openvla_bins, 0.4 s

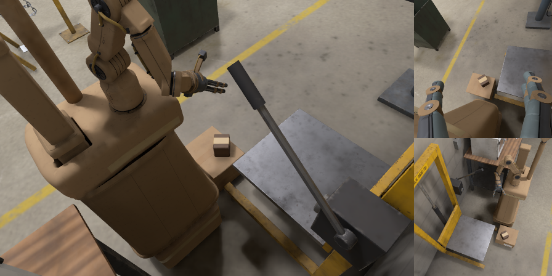R -4 -180 882, 36 -22 91, 87 43 -24, 106, tips 0 -64 122, 10 62 123, -10 62 123. Camera 1619, -12 -58 -80

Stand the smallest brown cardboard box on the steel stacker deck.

146 117 218 105 96 102 255 128 128 128 128 128 128 128 128 128
